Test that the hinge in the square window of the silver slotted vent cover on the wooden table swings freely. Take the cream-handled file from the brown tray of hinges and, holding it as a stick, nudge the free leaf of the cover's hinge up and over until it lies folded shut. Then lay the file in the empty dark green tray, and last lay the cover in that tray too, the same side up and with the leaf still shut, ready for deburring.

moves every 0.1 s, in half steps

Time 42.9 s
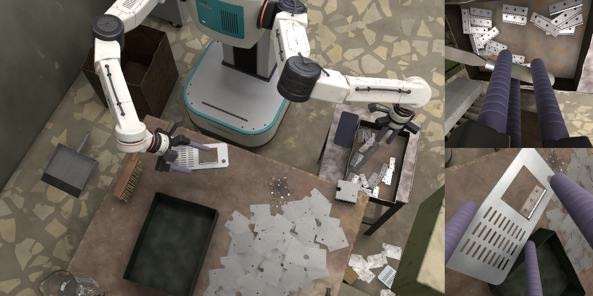C568 R453859386566575502575434502100e383819479 L610895411480595477518526595029e531802423

R524478468498538500500 L411450457489518515500e462452526
R524476470498538500500 L407460454491520515500e455462525
R524476470498538498500 L405462456489520515500e458464527
R524476470498538498500 L405464456489520513500e458466527
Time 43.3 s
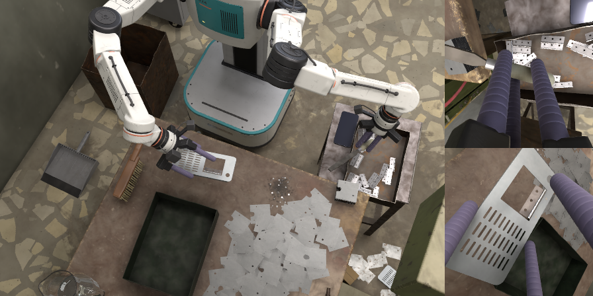C568 R458854379564575483572434481100e382813482 L589887401467591474528535589029e521793429

R524476472498536500500 L405466456491518513500e458472527
R522476473498536500500 L403474454493516512500e460476526
R522476471498538500500 L403480454493516510500e461480524
R520476471498538500500 L403482454493514510500e461486520
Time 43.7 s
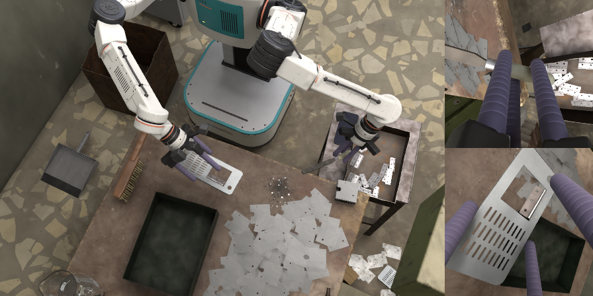C568 R464849372556575465564434461100e386804484 L568882391457587475536542583029e512787435

R522476473498538500500 L403488454493514510500e461492518
R520476473498538500500 L403494454492512508500e461498516
R520476473500538500500 L403500454494510508500e461502514
R520476473500538500500 L403502454494508506500e463506510
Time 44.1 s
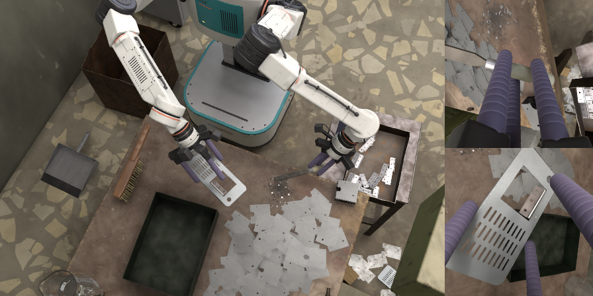C568 R469844365544575451550434444100e396794485 L546881380450583475541548578029e502786440

R520476473498536502500 L405504456494508506500e465508510
R519476475496534502500 L411502459494508506500e470508508
R517478479498532500500 L422498465496506506500e474508506
R513480485498524500500 L436494470496504504500
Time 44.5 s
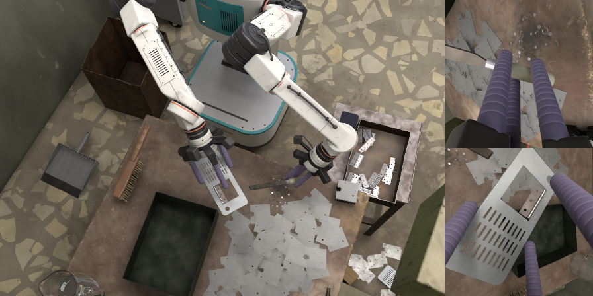C568 R473840359530575441535434434100e410787487 L528882371446580476543551574029e495787442

R507486490498516500500 L447490477
L451486481
R500494502 L453484483
R498496504 L459484484e482508507
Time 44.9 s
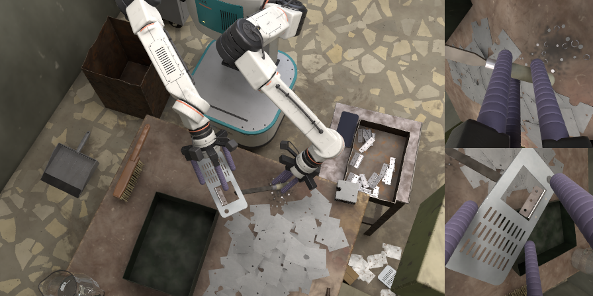C568 R473839358527575439532433432100e415786487 L517880366445580476543552574029e490786445

R500496504500500500500 L465486488
L480492493
hold
R498498504
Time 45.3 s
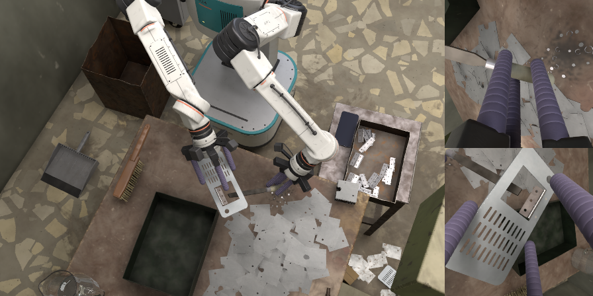C568 R474839358527575439532434432100e416786487 L513879364445580476543552574029e488787447

L500496504
hold
hold
hold
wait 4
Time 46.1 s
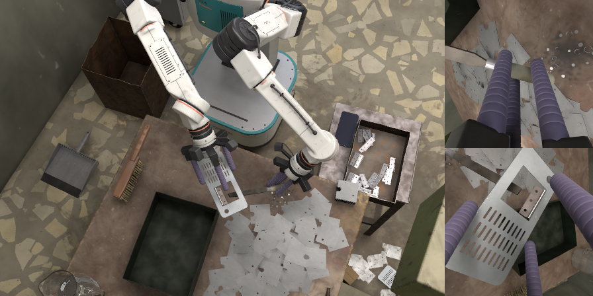C568 R473839358527575439532434432100e415786487 L513879364445580476543552574029e488787447

L488492501
L476488497
L476486497
L482484501
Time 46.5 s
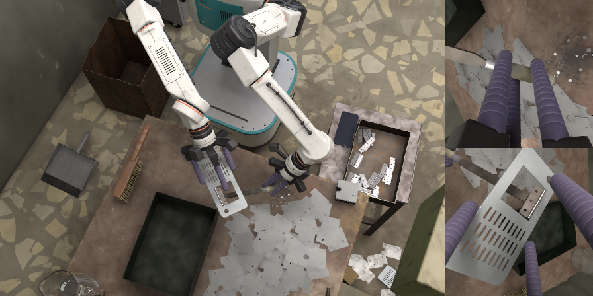C568 R473839358527575439532434432100e415786487 L510877363445580475543552574029e486787449

L492480502
L496478502
L496480500e498502498
L494482500
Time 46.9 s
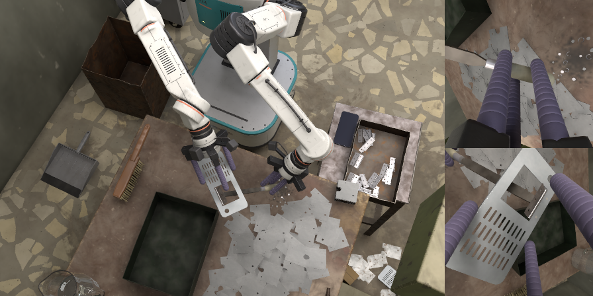C568 R474839358527575439532434432100e415786487 L508873363445580476543552574029e486785450

L492482498
L490482499
R500496504 L488486499
L486488497e506494502
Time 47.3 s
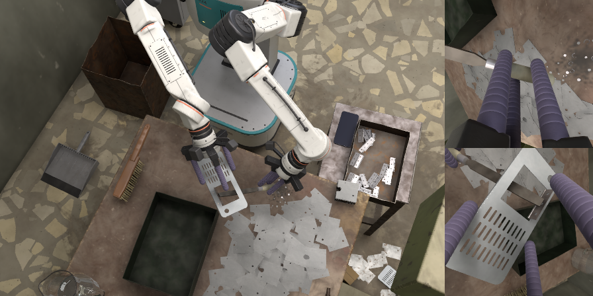C568 R474839358527575439532434432100e415786487 L506871362445580476543552574029e485784451

L486490495e510492501
L486492497e510494499
Le506498498
hold
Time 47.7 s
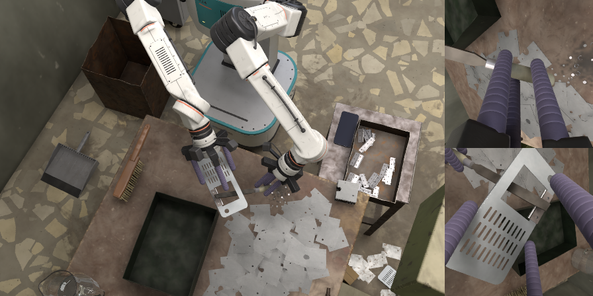C568 R474839358527575439532434432100e415786487 L504870361445580476543552574029e487782453

hold
hold
L498496502
hold
hold
L500496502
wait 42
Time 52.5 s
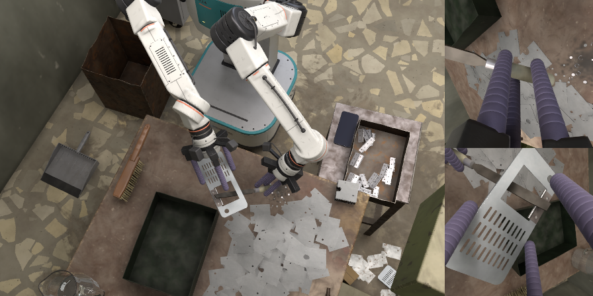C568 R474839358527575439532434432100e415786487 L504870361445580476543552574029e487782453

R482486495
R465474488
R455464485
R455458485e485522485
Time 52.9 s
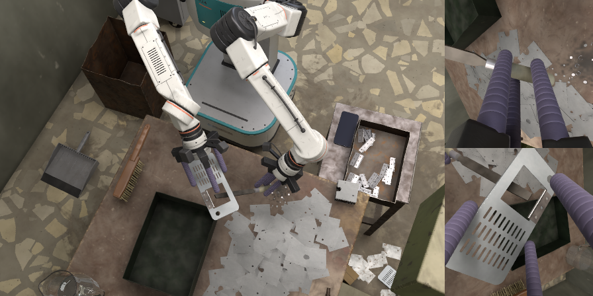C568 R466834355527575440532434432100e413787486 L504870361445580475543552574029e487782453

R451448487e487520487
R443442493e486512493 L498496502
R425460511500502500500e460498508 L486496495502494498500e502500500
R405484526500504500500e437486524 L471496484508488494500e498496506
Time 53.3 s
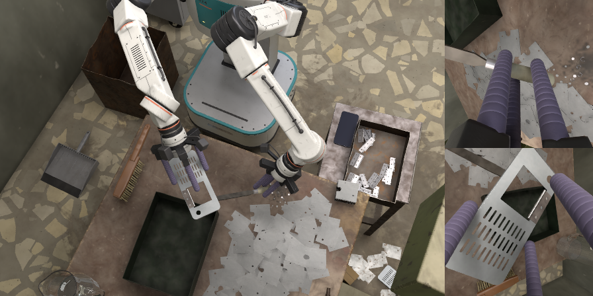C568 R452825354526575439531434432100e407788486 L502870360447581475541550576029e487782453

R396500530500510500500e434480536 L456494473511482489500e494498508
R394512532500520500500e444476539 L446494465513476487500e492500506
R398520532500528500500 L442492461513474487500e492504502
R398524532502532502500 L439492460513474487500e492510496
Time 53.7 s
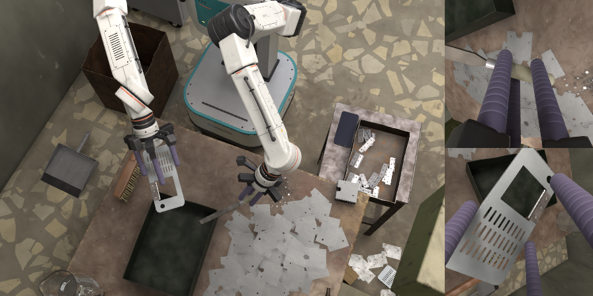C568 R428829361516575435519433428100e394781497 L490869351460589477531537588029e485781455

R396524532502536502500 L438494464515472485500e493514488
R396524532502536502500 L436496466515472485500e495518482
R402524532502534502500 L436496470513472485500e497524476
R411522527502530502500 L436498476513472487500e496530472
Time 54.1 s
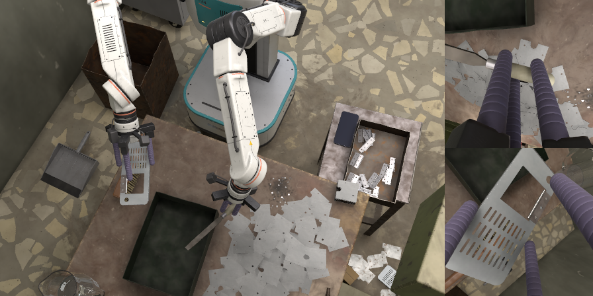C568 R406835367498576435500435424100e392774505 L476869344476595481515523596029e484785452

R431516522500524502500 L437498480515472487500e490544467
R455508517500516502500 L437502482515474487500
R479502509 L439504486513476487500
R496498504500502500500 L443502489511478489500
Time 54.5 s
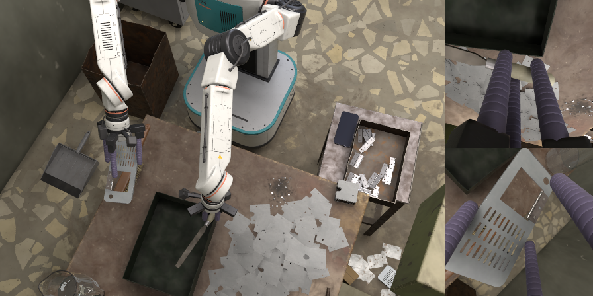C568 R397837370492576435493435425100e393772508 L462870339490599489497510599029e481795445

R500498502500502500500 L451506493511480491500
L462514496510482493500
L466520496508484494500
L468526496506486494500
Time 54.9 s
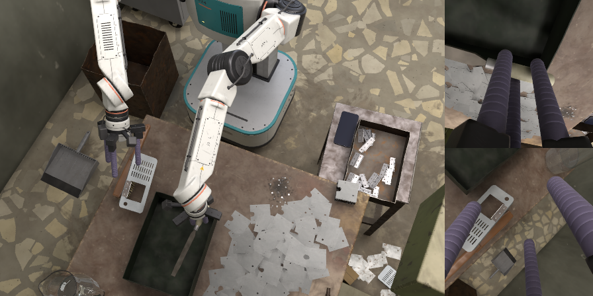C568 R397837370491576435492435425092e393772508 L453874338497600496484503599029e483807436

L476546497504490496500
L482564499504494498500
L492570500
L500568502
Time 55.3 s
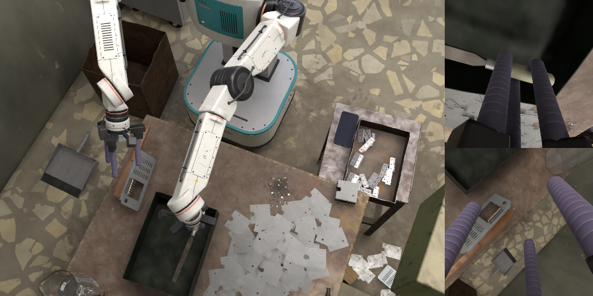C568 R397837369491576435492435425092e393772508 L450889337500600499480501598029e484819431

L500554504
L500538504
L500528504
L502522504498500500514
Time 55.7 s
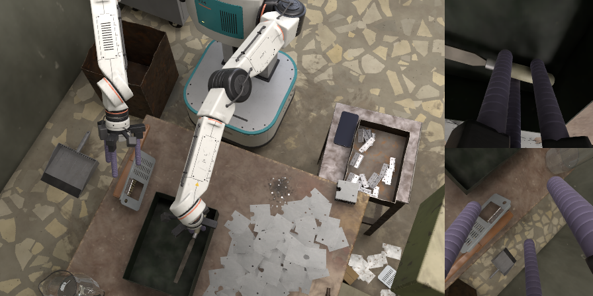C568 R397837370491576435492435425092e393772508 L449898337499600499480501598029e482822431

L502512504498500500506
hold
hold
hold
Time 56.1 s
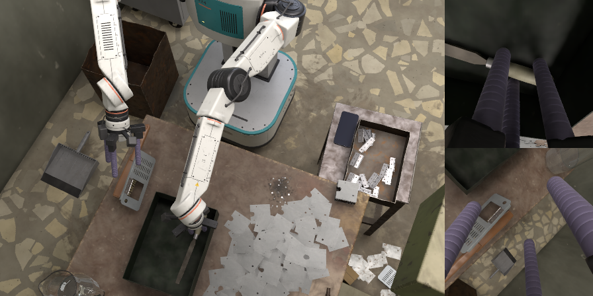C568 R397837370491576435492435425092e393772508 L450899337499600498480502598035e481822431

hold
L502498504500500500509
hold
hold
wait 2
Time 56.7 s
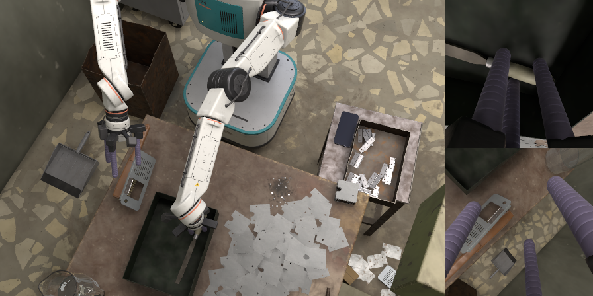C568 R397837370491576435492435425092e393772508 L450899337499600498480502598038e481822431

hold
hold
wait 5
R502498502 L502498506
hold
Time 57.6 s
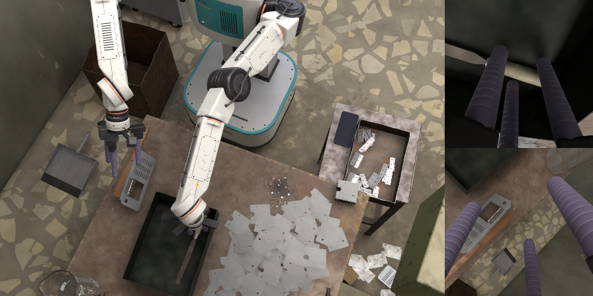C568 R397837369491576435492435425092e394772508 L450899337499600498480502598044e481822431

hold
R500498506500500500504 L502494506
R495498522 L502476508
R488496541500502500505 L503454510
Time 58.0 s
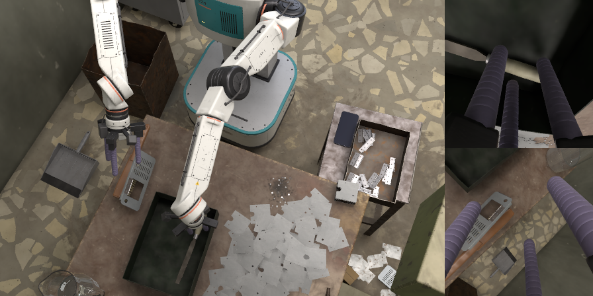C568 R397837372491576435492435425096e393771510 L450896337499600498480502598044e481820432

R482492563500506500500 L501434514498504506500e496472508
R479494581500506500503 L497426518499510512500e497456518
R475494592500506500500 L487422523497516516500
R474496594500506500504 L475426524495520522506
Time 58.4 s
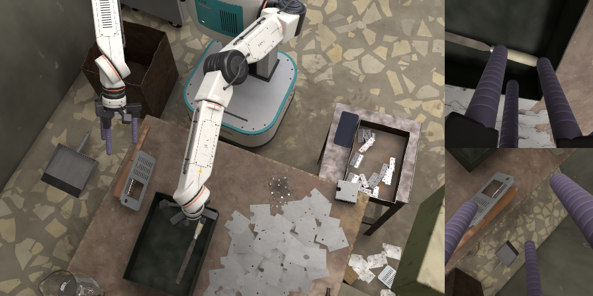C568 R392836390488575435489434426103e393762524 L448880341489599497489502599044e480808438

R474496594502508500500e490478573 L463446522494524526500
R474496592502508500504 L453470521494524526505
R474498592502506500500 L447486519496524526500
R475498590502506500504e491490575 L447490517496524526500
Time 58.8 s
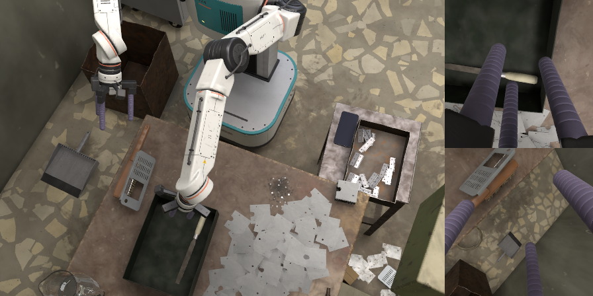C568 R386836408485575436485434426108e392757543 L438874345471596496505506600049e481799442

R481496577502506500500e458508565 L455492515495520522500
R484496565502506500500e421528553 L463492514495516518500
R481498557502504500503e409542546 L467492512495514516504
R481498557502504502500e408550544 L465494514495516518500
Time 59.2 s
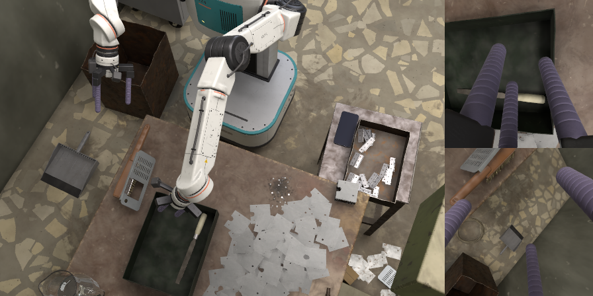C568 R382835425483575437482434427115e379762558 L428872348455589498519512598049e482797443

R484496561502506502500e411558545 L457492517495518522500
R485494557500506500500e422560541 L453490517495520524500
R487494547500504500500e442550530 L451490519496524526500
R492496531e463534516 L447490519496524528503
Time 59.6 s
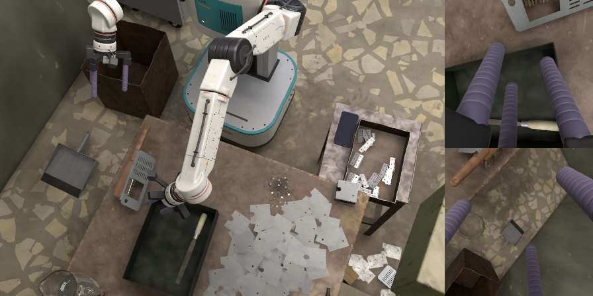C568 R379835435481575437480434428115e362774569 L418871351442581503530519593053e484797441

R497498514e484514501 L447494521494524528500
Re498502492 L447498519494524526500
R502498500 L445504517494524526500
L443520517496524528500
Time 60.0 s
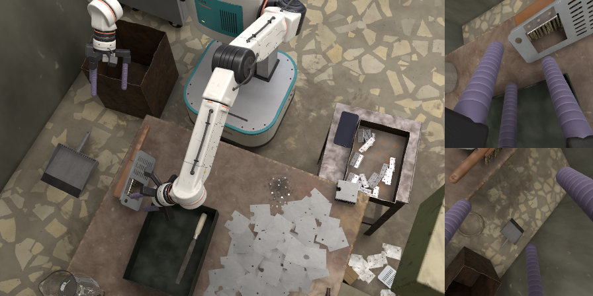C568 R378835437481576437480435427115e360776570 L404872355426566513543532584056e486802437

L443534513496522526500
L450542509495520522505
L462534506497514518500
L476524505499508512500
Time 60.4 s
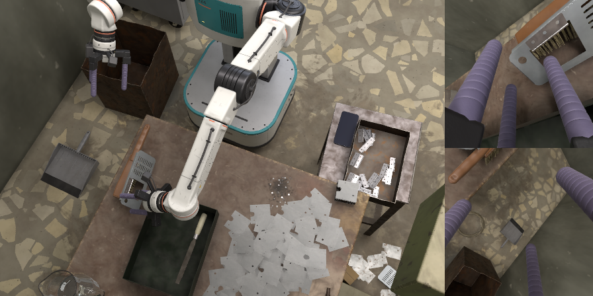C568 R378835437481576438480435427115e360776570 L393880357420555522549541577061e487817429

L492508504498502506497
L500500504498500502500
hold
hold
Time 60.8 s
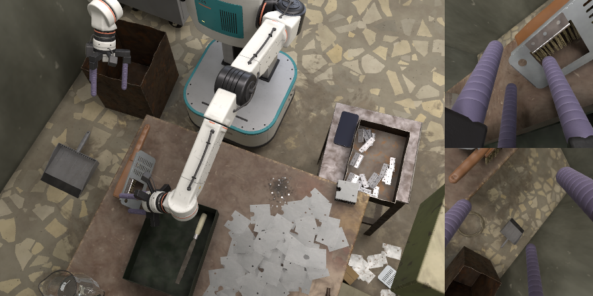C568 R378835437480576438480435427115e360776570 L393881357419554522549542576058e486820429

hold
L504498502
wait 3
L502498502
hold
R504498500
